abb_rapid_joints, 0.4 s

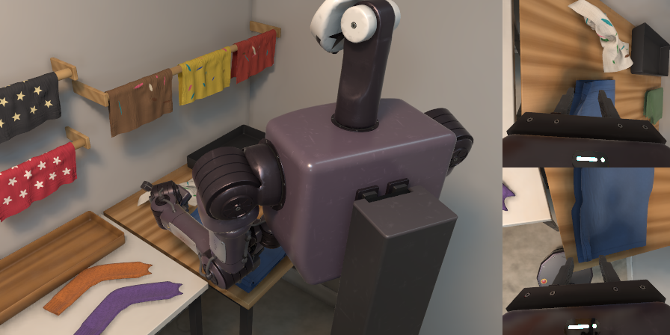R joints 17 4 -74 91 -3 -96 50, 323 85 871, 27 -16 -95, 40 -88 26, 48. L joints 15 -8 19 73 -27 -55 38, 631 188 878, 55 -29 -79, 36 -77 53, 46. Torso joints 865. Base. Camera -543 446 1822, 77 -33 -54, -38 -93 3
T_ROB_R: MoveAbsJ [17.0,4.2,-74.2,91.2,-2.7,-96.5,49.5], vmax, fine, tool0;
T_ROB_R: g_MoveTo 47.8;
T_ROB_L: MoveAbsJ [15.4,-7.8,18.7,73.3,-27.0,-55.2,38.3], vmax, fine, tool0;
T_ROB_L: g_MoveTo 46.1;
Set_torso [864.6];
Set_base [0.0,0.0,0.0];

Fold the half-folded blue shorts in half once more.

T_ROB_R: MoveAbsJ [17.0,4.2,-74.1,91.2,-2.7,-96.5,49.5], vmax, fine, tool0;
T_ROB_L: MoveAbsJ [15.5,-7.8,18.7,73.2,-26.9,-55.2,38.3], vmax, fine, tool0;
Set_base [1.1,-2.4,0.4];
